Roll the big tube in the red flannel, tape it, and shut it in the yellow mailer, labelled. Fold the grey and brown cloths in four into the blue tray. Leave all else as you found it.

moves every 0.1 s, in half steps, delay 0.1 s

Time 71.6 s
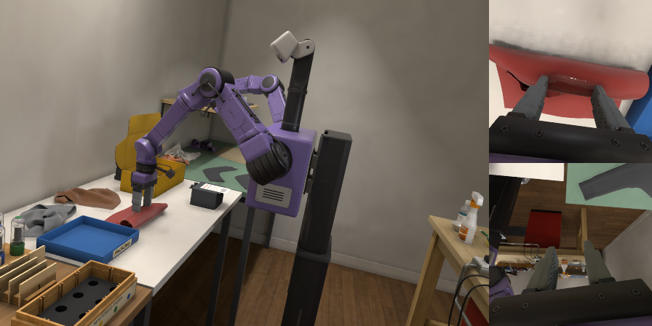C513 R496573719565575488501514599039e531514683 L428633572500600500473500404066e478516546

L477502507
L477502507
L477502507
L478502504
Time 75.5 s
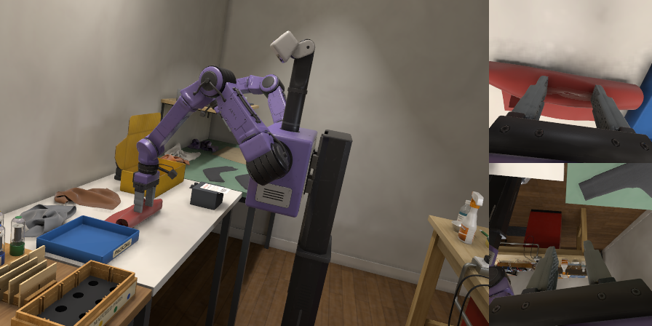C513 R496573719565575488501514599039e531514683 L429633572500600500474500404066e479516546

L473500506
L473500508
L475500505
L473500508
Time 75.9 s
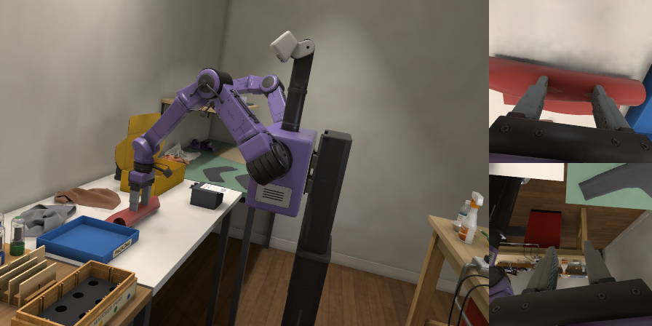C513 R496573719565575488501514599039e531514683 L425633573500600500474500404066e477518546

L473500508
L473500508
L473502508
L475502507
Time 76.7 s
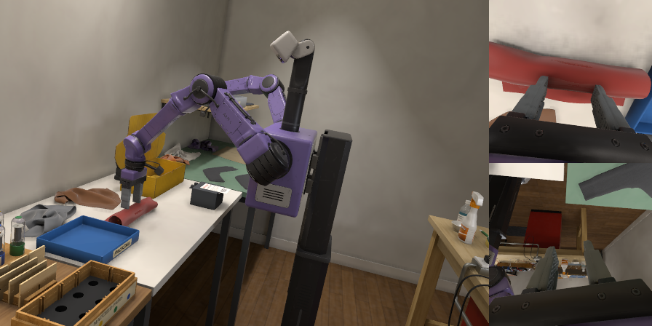C513 R496573719565575488501514599039e531514683 L418633575500600500473500404066e473522546

hold
hold
hold
hold
L496502501
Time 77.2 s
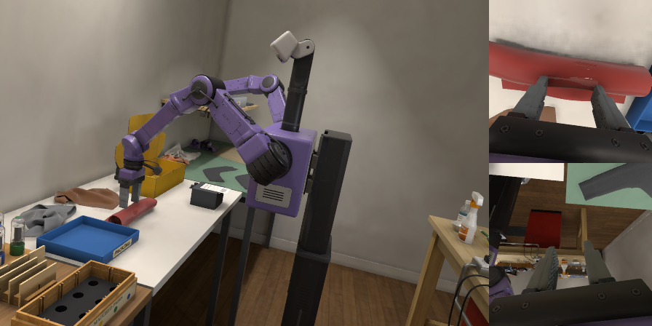C513 R496573719565575488501514599039e531514683 L417633575500600500474500404066e473523546

L492502502
L485502505
L481502506
L477504507
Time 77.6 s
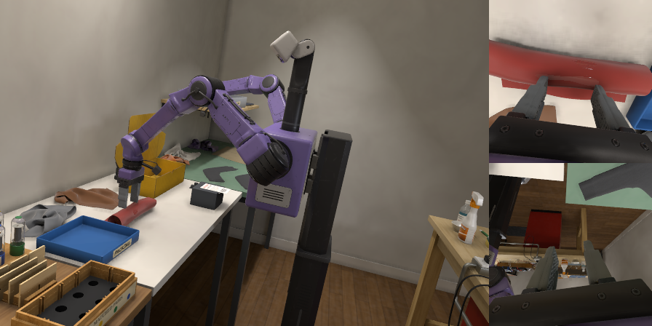C513 R496573719565575488501514599039e531514683 L416633575500600500474500404066e472523546

L475504507
L479504506
L483504505
hold
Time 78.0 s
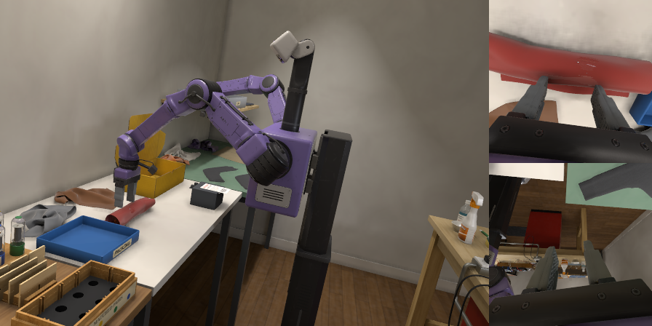C513 R496573719565575488501514599039e531514683 L412634576500600500474500404066e470526547

hold
hold
hold
L503492497
L508482498
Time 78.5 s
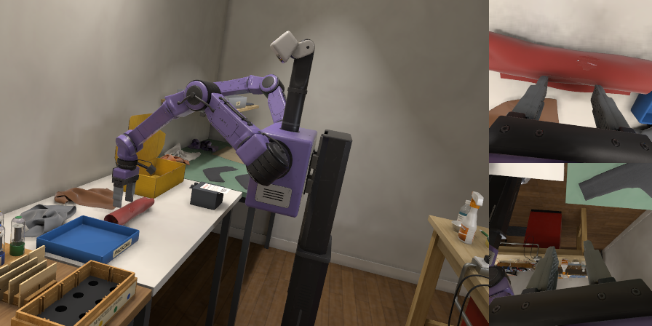C513 R496573719565575488501514599039e531514683 L411634577500600500474500404066e470527547

L521474494
L533472490
L546480486
L552490485
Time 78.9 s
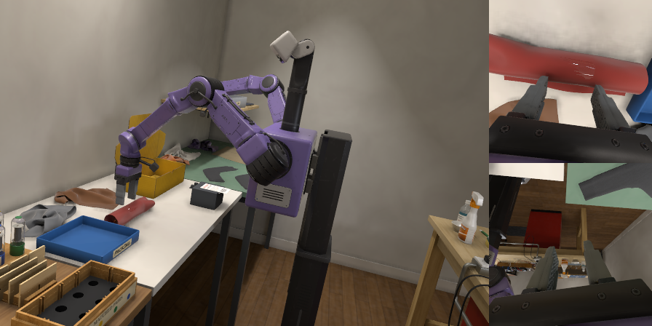C513 R496573719565575488501514599039e531514683 L415630576500600500474500404066e473522546

L550500485
L540504488
L527504492
hold
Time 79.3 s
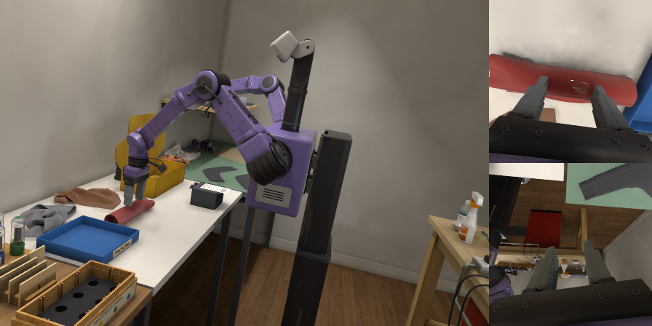C513 R496573719565575488501514599039e531514683 L421630574500600500474500404066e476518546

L506502498
hold
hold
L498498501500508500500
L498494501500516500505
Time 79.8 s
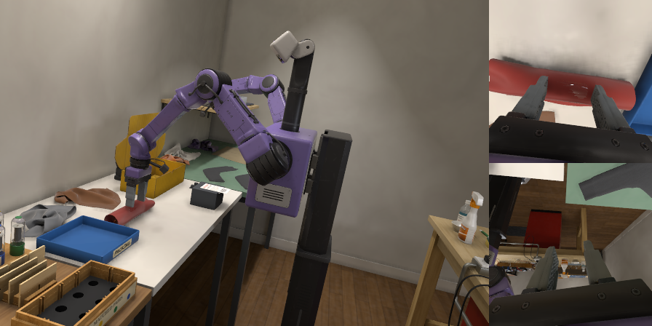C513 R496573719565575488501514599039e531514683 L423630573500600500474500404066e477518545

L498490501500528500500
L498488501500538500500
L498486501501546502500
L498488501499548504500
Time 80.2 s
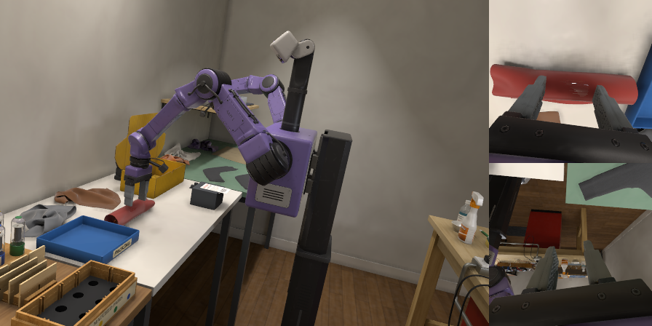C513 R496573719565575488501514599039e531514683 L422629574500600500463500407071e476517544

L500492500500550506500
L500494500498550509500
L500496500498550509500
L502496501499548511500
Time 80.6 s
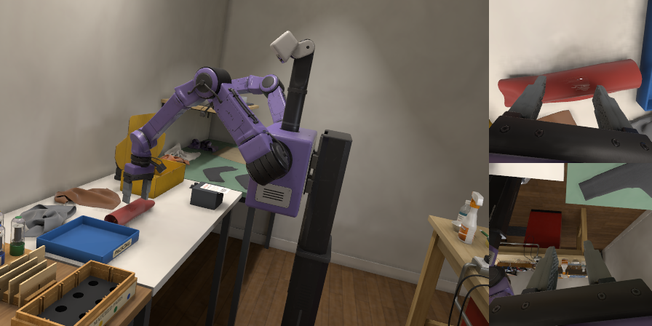C513 R496573719565575488501514599039e531514683 L422628574497600500440498420071e476516541

L502498501499548511500
L502498501499548511500
L502498499499548511500
L502496501499548511500
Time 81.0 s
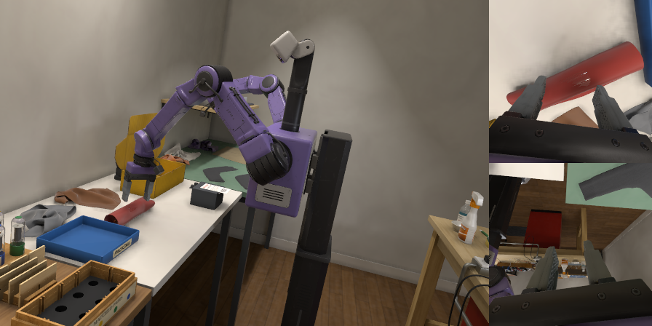C513 R496573719565575488501514599039e531514683 L422627574492600501422494438071e477514540

L502496501499550511500
L502496501497550511500
L502500501498548513500
L501502502496548514500
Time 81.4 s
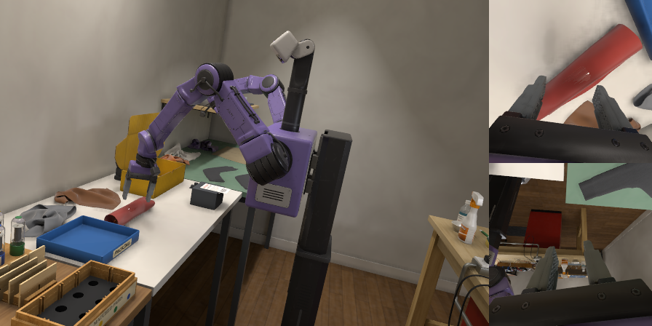C513 R496573719565575488501514599039e531514683 L423627574486599503409489461071e477513537

L498506501496548514500
L496506501494548514500
L496508501492546515500
L496510501492546515500
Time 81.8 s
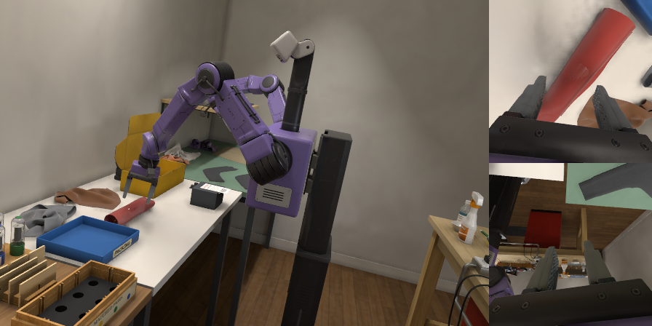C513 R496573719565575488501514599039e531514683 L422628574480598505403481486071e478512536

L496510501492546515500
L498510501492546515500
L498508501493540512500
L498506501495532512500
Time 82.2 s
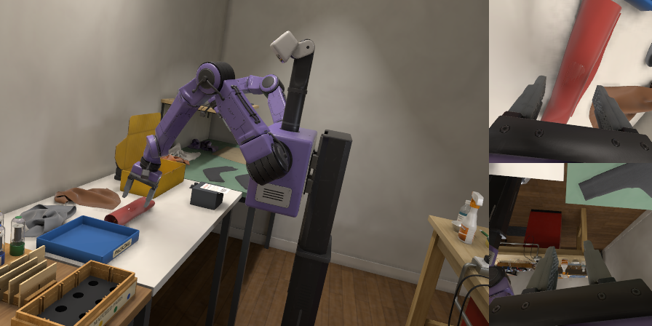C513 R496573719565575488501514599039e531514683 L422629574474596506404473511071e478512537

L498504501496520507500
hold
hold
hold
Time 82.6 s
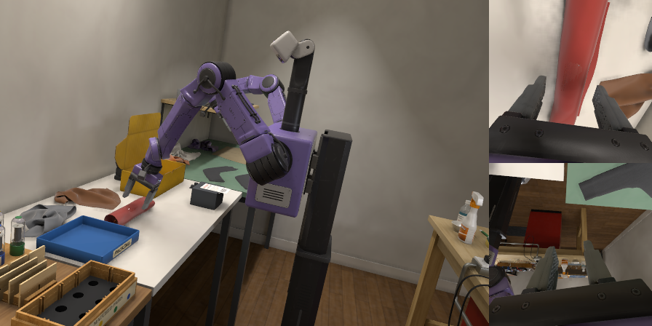C513 R496573719565575488501514599039e531514683 L422630575470595508408469525071e479512538

L498508499
L496516499
L492528500
L488536503
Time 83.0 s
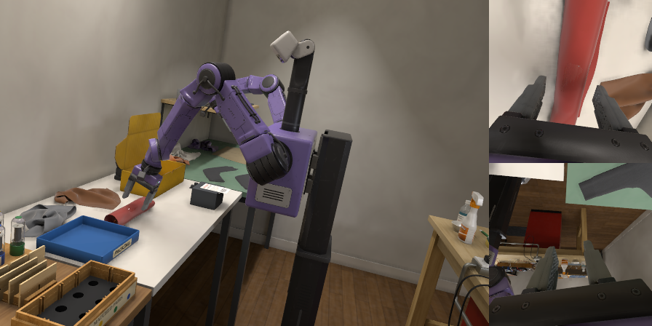C513 R496573719565575488501514599039e531514683 L421631575470595508408469525071e478512538

L487542504
L487544504
L488540503
L490532503
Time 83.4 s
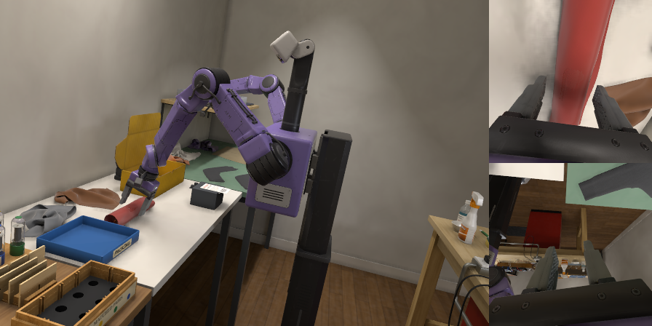C513 R496573719565575488501514599039e531514683 L419637575470595508408469525071e475516541

L494520502
hold
hold
hold
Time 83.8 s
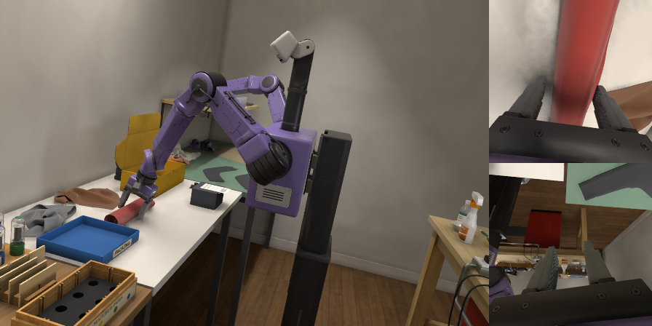C513 R496573719565575488501514599039e531514683 L418641575470595508408469525071e473520543

L500500500500500500496
hold
L500500500500500500496
hold
L499500498500500500496
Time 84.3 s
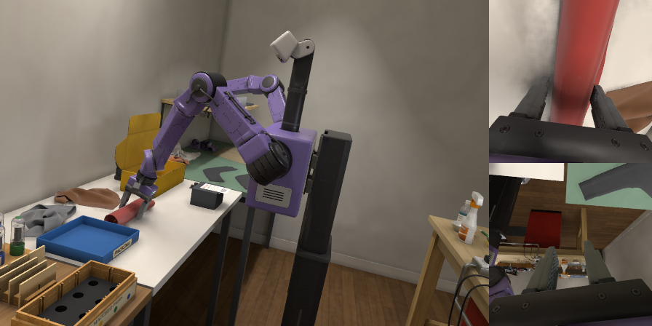C513 R496573719565575488501514599039e531514683 L418641576470595508408469525063e473520543

hold
L500500500500500500496
L500500500
L500500500500500500496
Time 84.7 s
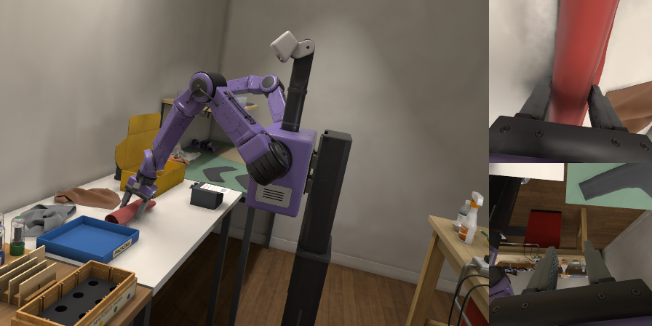C513 R496573719565575488501514599039e531514683 L418641575470595508408469525055e473520543

hold
L500500500500500500496
hold
L500500500500500500496
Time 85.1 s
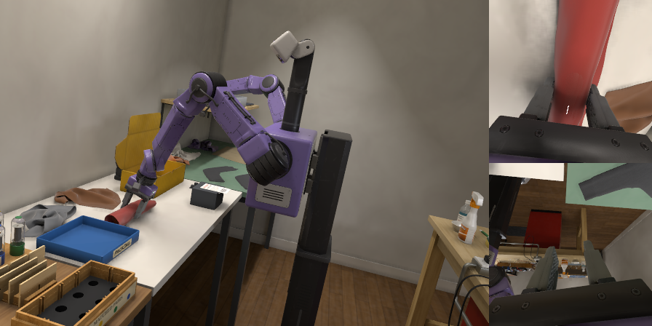C513 R496573719565575488501514599039e531514683 L418641575470595508408469525048e473520543

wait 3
L508498498501500496500
L518496497500500494500
L531492493499500488500
L543490491495500485500
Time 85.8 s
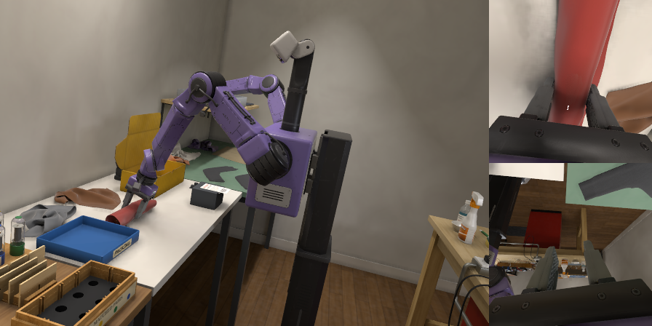C513 R496573719565575488501514599039e531514683 L420641575473596508407472525048e473519541

L552490491494500479500
L556492492493500475500
L556496492492500473500
L556498492491500471500
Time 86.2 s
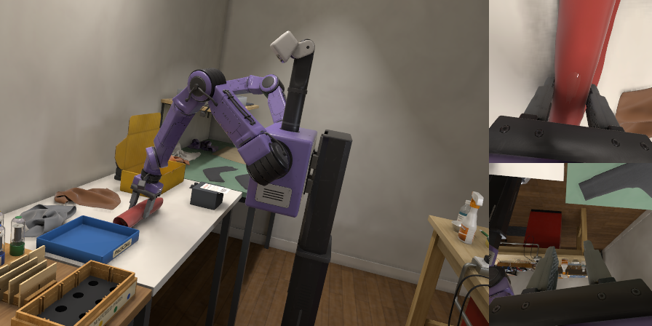C513 R496573719565575488501514599039e531514683 L427639574482598505405481526048e473518538

L556500492493500471500
L555500494493500471500
L555498494493500471500
L555498494491500471500
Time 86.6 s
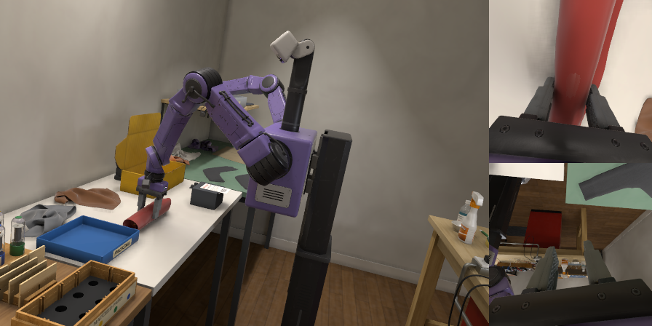C513 R496573719565575488501514599039e531514683 L435640573497600501404497526048e470518533

L555498494491500471500
L557498494491500471500
L557498494491500471500
L555498494493500471500
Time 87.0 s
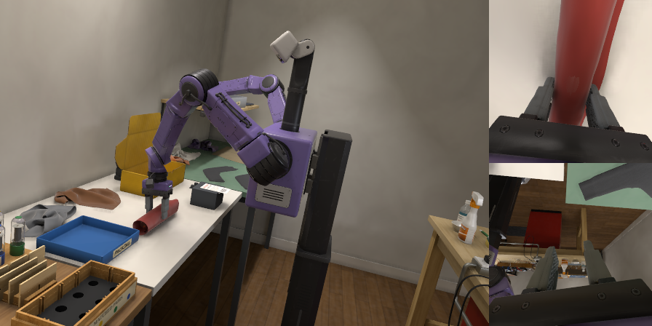C513 R496573719565575488501514599039e531514683 L445639572514599496405515526048e468520530

L554502492493500471500
L554506492494500473500
L548508492493500477500
L538508493495500483500
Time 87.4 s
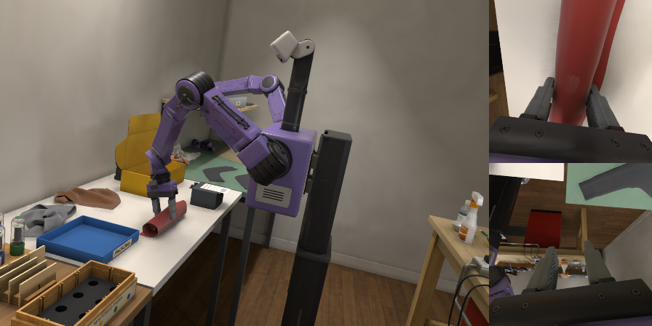C513 R496573719565575488501514599039e531514683 L452640571527596493407528525048e466522528

L524506495497500488500
hold
hold
L502500499
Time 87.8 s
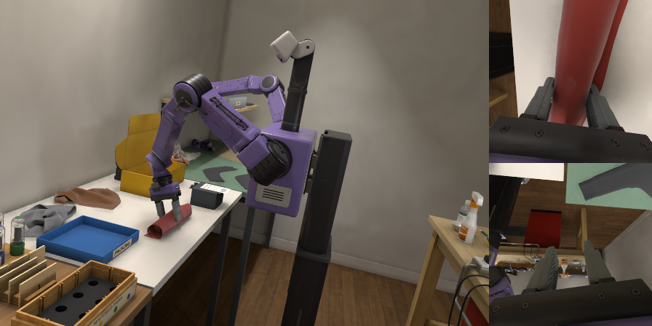C513 R496573719565575488501514599039e531514683 L456641570533594491409534525048e465524528

hold
hold
L502500499500500500510
hold
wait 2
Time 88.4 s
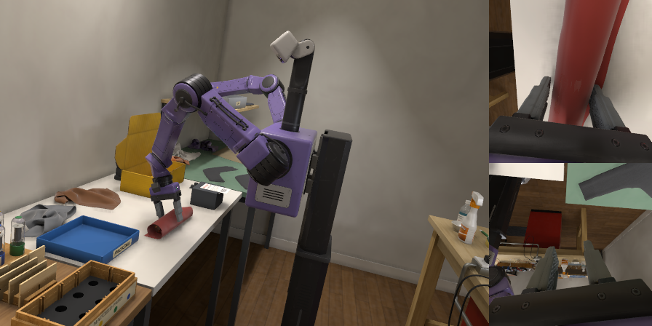C513 R496573719565575488501514599039e531514683 L456641570533594491409534525058e465524528

L500500500500500500504
hold
hold
hold
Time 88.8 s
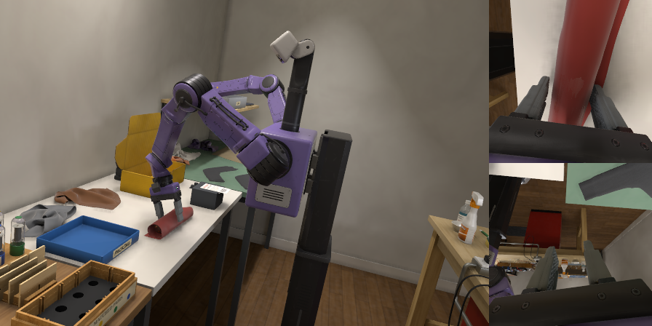C513 R496573719565575488501514599039e531514683 L456641570533594491409534525062e464524528

L496488501
L492476502500500500503
L487456504
L483444505
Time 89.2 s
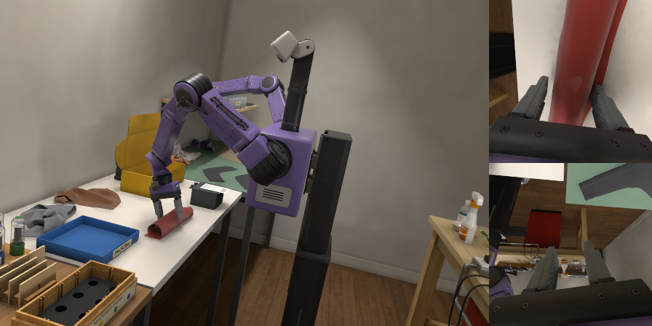C513 R496573719565575488501514599039e531514683 L456639570533594491409534525065e465524528

L484444503499492502500
L488454501498484507500
L496468499495472510500
L499480498494462514500
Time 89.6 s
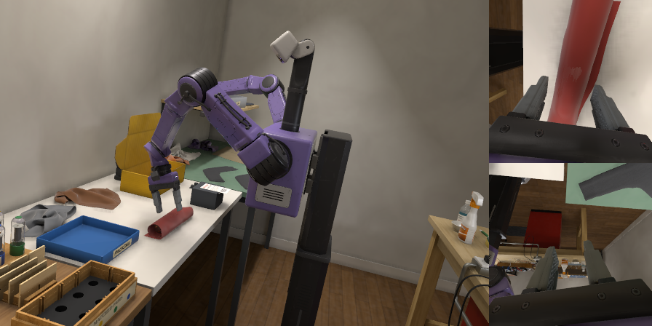C513 R496573719565575488501514599039e531514683 L453630571531595492407532518065e469518526

L505488496494456514500
L505492496494454516500
L505492496494454516500
L505492496495454518500
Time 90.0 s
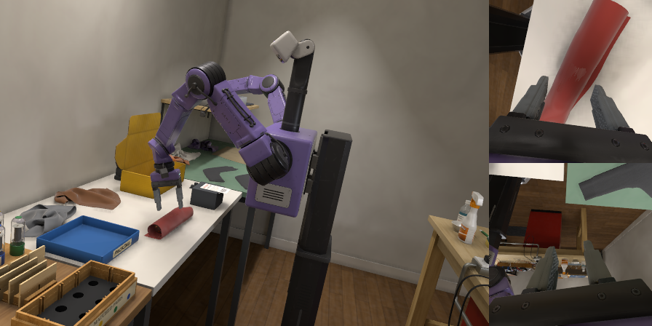C513 R496573719565575488501514599039e531514683 L454629570524597496403524495065e474513527

L505492494495454518500
L505492494495454518500
L505492494494454516500
L505492494494454516500
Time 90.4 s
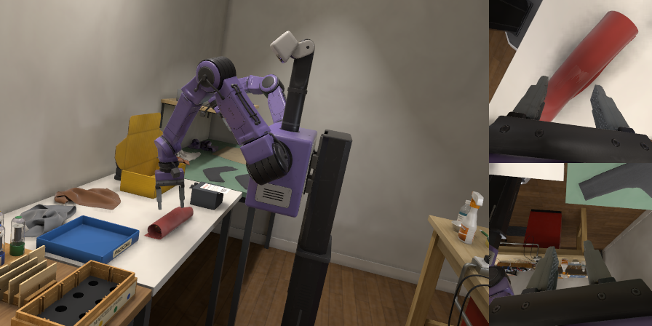C513 R496573719565575488501514599039e531514683 L454628570517599498405516474065e478509530

L505494494494452514500
L505496496496452514500
L509498495495452512500
L511500495497452509500
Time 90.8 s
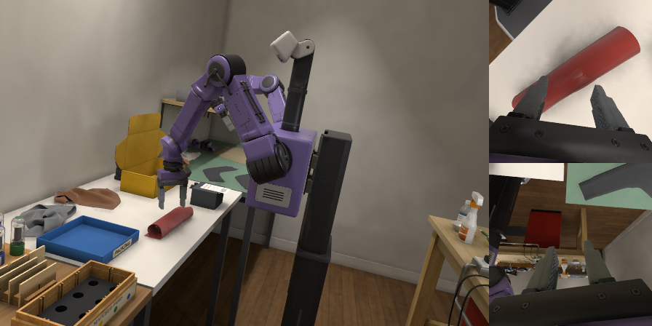C513 R496573719565575488501514599039e531514683 L455627569509600498414507450065e485505534

L511504495498452507500
L511504495499450504500
L511506495499450504500
L511504495500450506500
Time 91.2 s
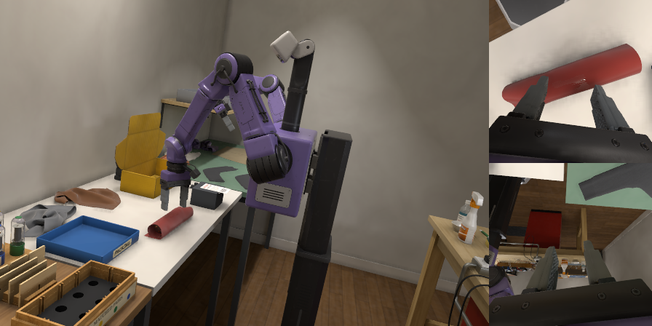C513 R496573719565575488501514599039e531514683 L457627568506600499432503427065e491503538

L513506496500450506500
L513504496500452506500
L513504496500450506500e515496510
L511504495499452504500e511496503
